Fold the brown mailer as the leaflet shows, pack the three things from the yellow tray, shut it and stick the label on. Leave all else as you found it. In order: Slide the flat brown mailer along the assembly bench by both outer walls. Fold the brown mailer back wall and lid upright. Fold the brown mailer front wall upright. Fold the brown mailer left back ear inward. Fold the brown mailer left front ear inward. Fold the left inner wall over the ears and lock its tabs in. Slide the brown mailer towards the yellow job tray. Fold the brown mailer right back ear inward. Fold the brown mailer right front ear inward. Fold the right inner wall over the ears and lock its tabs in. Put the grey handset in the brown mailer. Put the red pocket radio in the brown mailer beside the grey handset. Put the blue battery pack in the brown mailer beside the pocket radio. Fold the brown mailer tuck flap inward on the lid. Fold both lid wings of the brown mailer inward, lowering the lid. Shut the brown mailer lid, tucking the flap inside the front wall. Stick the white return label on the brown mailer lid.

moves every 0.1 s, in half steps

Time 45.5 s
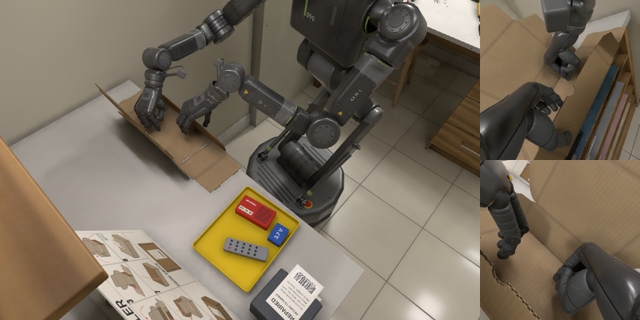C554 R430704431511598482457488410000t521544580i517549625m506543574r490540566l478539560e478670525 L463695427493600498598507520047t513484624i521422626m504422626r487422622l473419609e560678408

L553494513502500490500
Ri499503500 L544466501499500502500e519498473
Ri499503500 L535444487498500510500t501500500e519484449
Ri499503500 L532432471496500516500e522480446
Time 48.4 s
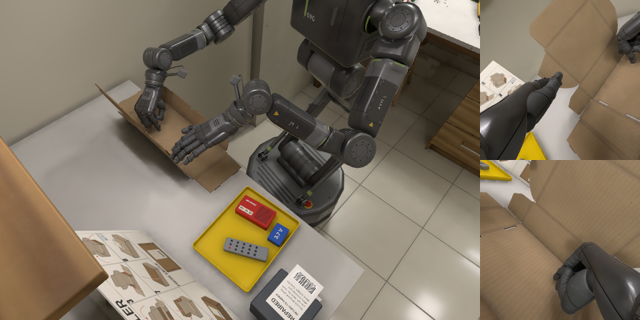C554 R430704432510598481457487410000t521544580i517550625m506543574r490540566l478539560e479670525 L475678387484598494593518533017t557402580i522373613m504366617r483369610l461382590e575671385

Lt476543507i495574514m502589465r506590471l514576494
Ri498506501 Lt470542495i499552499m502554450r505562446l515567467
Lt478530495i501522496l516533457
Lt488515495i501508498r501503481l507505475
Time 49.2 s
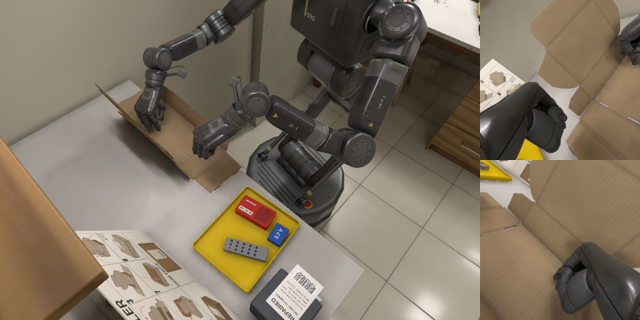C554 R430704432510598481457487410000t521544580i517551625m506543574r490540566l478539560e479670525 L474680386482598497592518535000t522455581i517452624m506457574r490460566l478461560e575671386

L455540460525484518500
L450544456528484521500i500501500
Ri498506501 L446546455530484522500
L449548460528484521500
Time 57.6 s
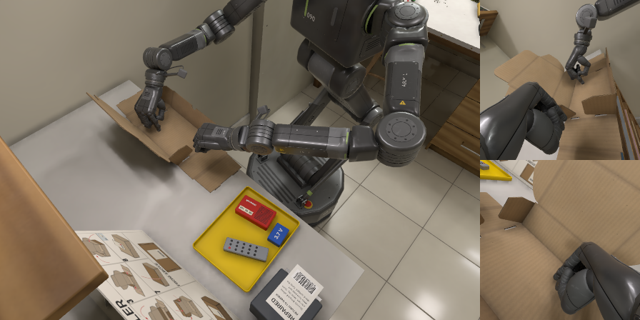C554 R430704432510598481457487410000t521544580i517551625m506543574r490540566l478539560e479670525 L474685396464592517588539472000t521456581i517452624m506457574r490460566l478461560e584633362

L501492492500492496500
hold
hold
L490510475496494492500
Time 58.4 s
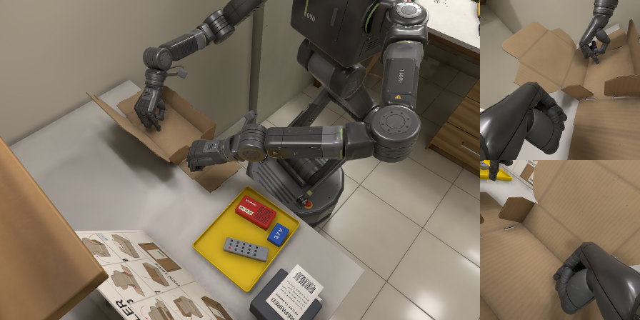C554 R430704432510598481457487410000t521544580i517551625m506543574r490540566l478539560e479670525 L470690381477597507596524484000t521456581i517452624m506457574r490460566l478461560e578629363

L482548434491482479500
L491556462494488487500
Ri498507501 L500556489
Ri498508501 L505546504e498514506
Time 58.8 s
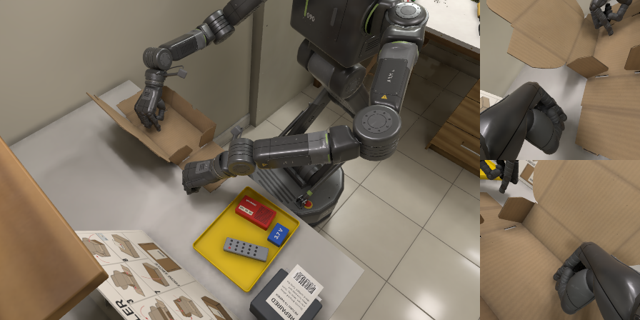C554 R430704432510598481457487410000t521544580i517550625m506543574r490540566l478539560e479670525 L468701372486599502599514492000t521456581i517452624m506457574r490460566l478461560e573633365

L508532507
L513514516500498500500
L522506521500496500500
L526504522499492497500i499497501
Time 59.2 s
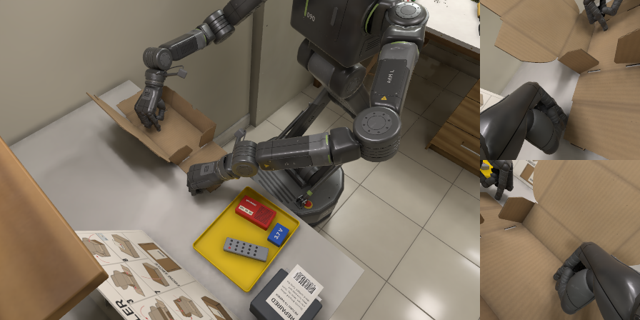C554 R430704432510598481457487410000t521544580i517551625m506543574r490540566l478539560e479670525 L471705374486599501599515493000t521456581i517451625m506457574r490460566l478461560e574633365

L528504523499488497500
L528504528501486498500i500499501
L528504528500486500500i500502500
L521504523500488500500i501504499
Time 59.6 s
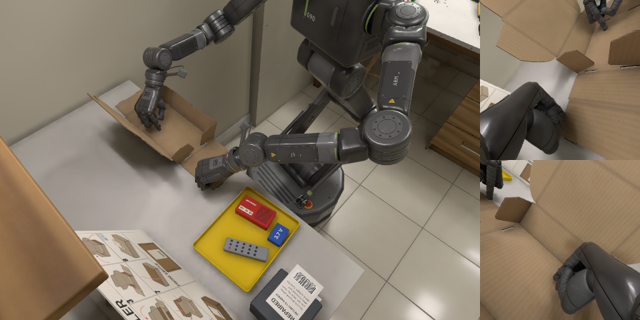C554 R430704432510598481457487410000t521544580i517549625m506543574r490540566l478539560e479670525 L476705379486599499599515502000t521456581i516444627m506457574r490460566l478461560e579635363

L512502513i501507498
Ri498510502 L501486503501498498500i501508498
Ri498511502 L493464495i501509497
L488432498i501508497
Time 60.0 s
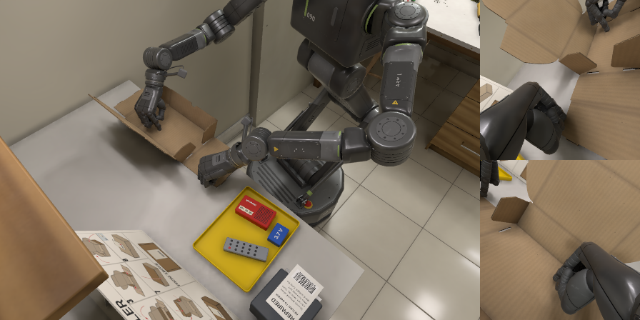C554 R430704432510598482457488410000t521544580i517548625m506543574r490540566l478539560e479670526 L477702379486599499599514505000t521456581i517451625m506457574r490460566l478461560e581634363

Ri498513503 L488412504e495450492
L489416507i500499501
Ri498514503 L492436505
Ri498513502 L494466504
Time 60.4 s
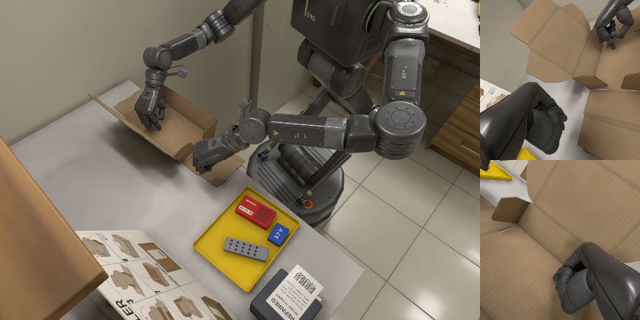C554 R431704432510598482457488410000t521544580i517549625m506543574r490540566l478539560e479670526 L475686380486599499599514505000t521456581i517452624m506457574r490460566l478461560e580626362

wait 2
Ri498513502
hold
Ri498514502
Le502510501
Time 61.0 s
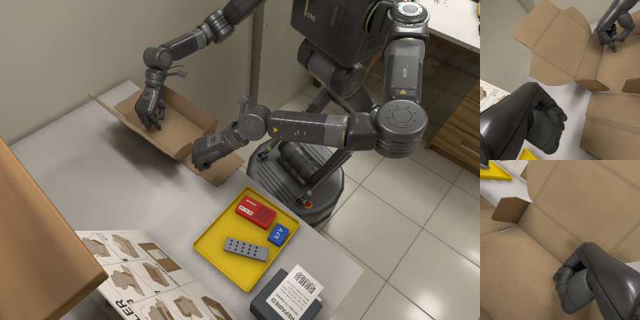C554 R431704432510598482457488410000t521544580i517549625m506543574r490540566l478539560e479670526 L475684381486599499599514505000t521456581i517452624m506457574r490460566l478461560e580625361

Le506528502
Le509544505
Le508550507
Le507550509
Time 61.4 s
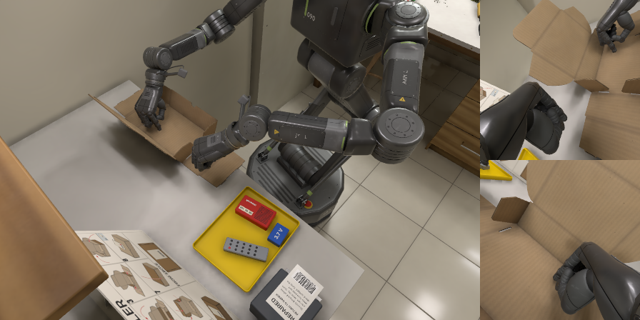C554 R431704432510598482457488410000t521544580i517549625m506543574r490540566l478539560e479670526 L475684381486599499599514505000t521456581i517452624m506457574r490460566l478461560e581633362

L498500499e504550512
Le503550514
Le503550516
Le500550517
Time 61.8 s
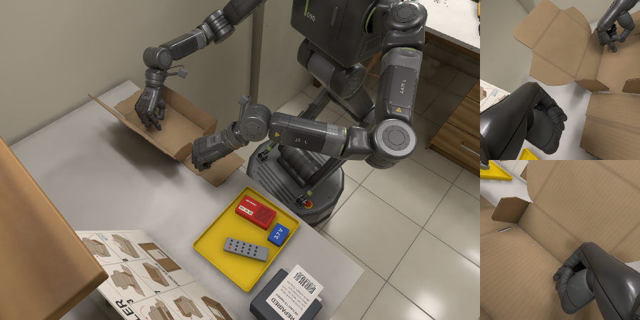C554 R431704432510598482457488410000t521544580i517549625m506543574r490540566l478539560e479670526 L475684380486599499599514505000t521456581i517452624m506457574r490460566l478461560e582643365

hold
hold
hold
hold
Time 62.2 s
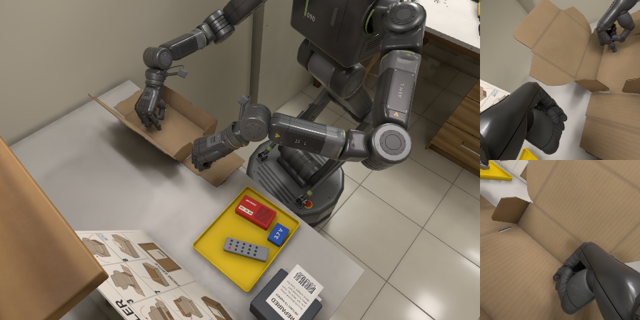C554 R431704432510598482457488410000t521544580i517549625m506543574r490540566l478539560e478670526 L475684380486599499599514505000t521456581i517452624m506457574r490460566l478461560e582647366

L489488496505504508500
L480476490510508519500
L471468485512510526500
L467466486513512528500
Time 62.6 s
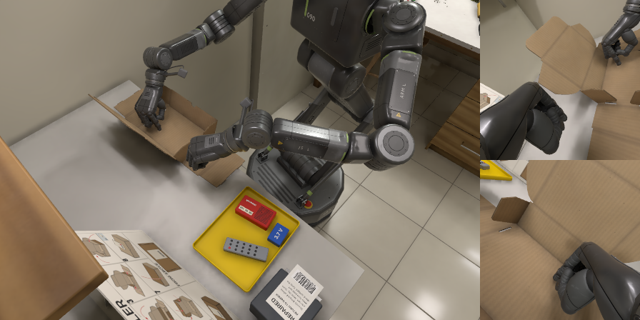C554 R431704432510598482457488410000t521544580i517549625m506543574r490540566l478539560e479670526 L471679379473596506596527501000t521456581i517452624m506457574r490460566l478461560e584647366

L462466482515514529500
L457472478513512528500
L442496466509508521500
L431520462
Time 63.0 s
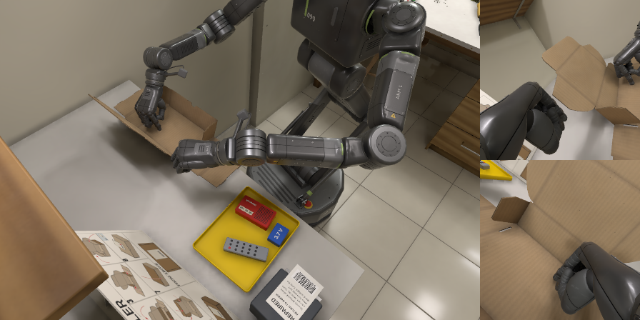C554 R431704432510598482457488410000t521544580i517549625m506543574r490540566l478539560e479670526 L460675374458589517590543497000t521456581i517452624m506457574r490460566l478461560e580649368

L433520492
L446506529
L481492546
L514488550
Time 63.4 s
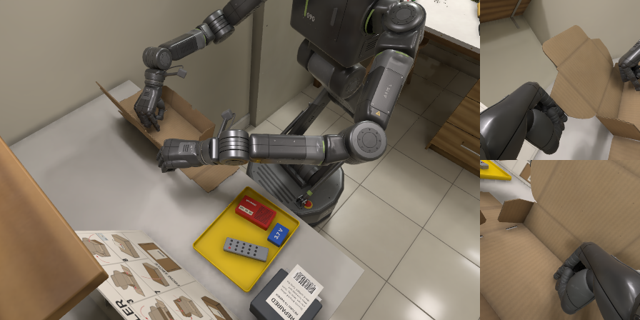C554 R430704432510598482457487410000t521544580i516553626m506543574r490540566l478539560e478670526 L453676377458589517590543497000t521456581i518454624m506457574r490460566l478461560e571650372

Ri498511502 L531488550500500500500
L532486550
Ri498509501 L531484550i499497501
L531484543
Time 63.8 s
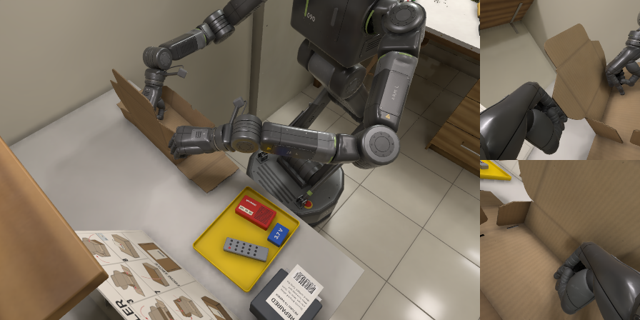C554 R430704432510598481457487411000t521544580i516553626m506543574r490540566l478539560e478670526 L460673386457589517590544497000t521456581i517453624m506457574r490460566l478461560e578650370

L528490510i499496501
Ri499506501 L527498474498502499500
L534508476494510498500
Ri499505500 L541518505490518498500i500501500
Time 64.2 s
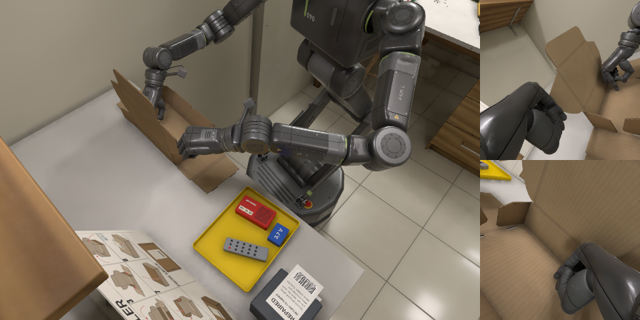C554 R430704432510598481457487411000t521544580i516553626m506543574r490540566l478539560e478670526 L466673385458589516590543492000t521456581i517451625m506457574r490460566l478461560e584649367

Ri499504500 L547524545486528497500
L548526571484532496500i500502500
L550526585484536496500
Ri499504500 L551528587484536498500e518500498
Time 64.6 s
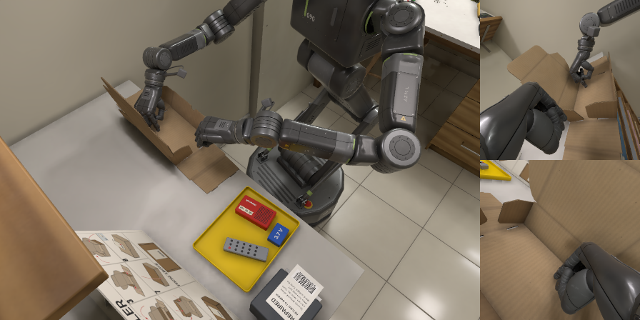C554 R430704432510598481457487411000t521544580i516553626m506543574r490540566l478539560e478670526 L477679399464592515586539467000t521456581i517452624m506457574r490460566l478461560e589650367

L548526588484534498500
Ri499503500 L544526593484532496500
L531524601491522497500
L514520606496512499500
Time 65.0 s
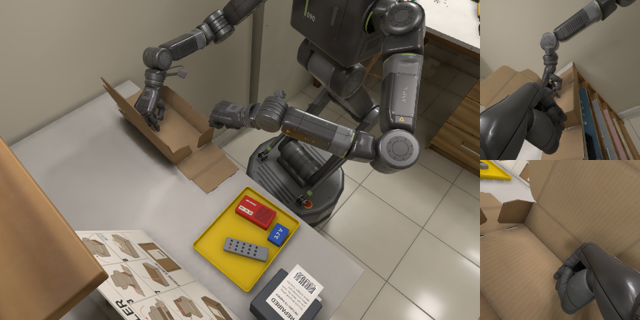C554 R430704432510598481457487411000t521544580i516552626m506543574r490540566l478539560e479670525 L485685418468594513578534448000t521456581i517452624m506457574r490460566l478461560e590652367

Ri500502500 L499526596
L484534577
L472544552
Ri500501500 L464544529
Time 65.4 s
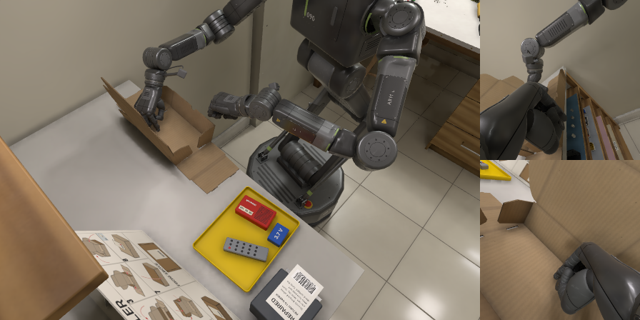C554 R430704432510598481457487411000t521544580i516552626m506543574r490540566l478539560e479670525 L482691432468594513578534447000t521456581i517452624m506457574r490460566l478461560e583660373

L465524502
L470500483
Ri500501500 L474488471
L479488475
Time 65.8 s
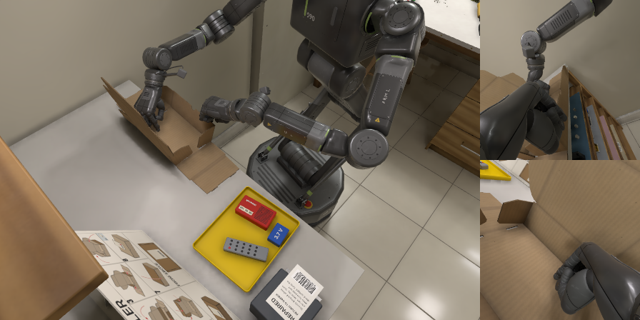C554 R430704432510598481457487411000t521544580i517552626m506543574r490540566l478539560e479670525 L475693430468594513578534447000t521456581i517452624m506457574r490460566l478461560e578660375

Ri500501500 L487490484
L497496497i500501500
L517500513i500502500
L537502520i500499500
